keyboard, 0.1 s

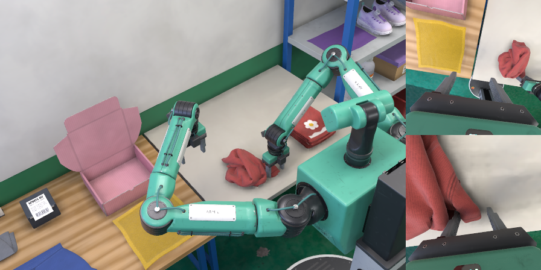R 175 1448 1281, 0 100 0, 81 0 58, 64. L -147 1180 1147, 0 100 1, 82 0 57, 80. Base. Camera 2243, -6 69 73, 100 9 0

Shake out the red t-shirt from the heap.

R> f2
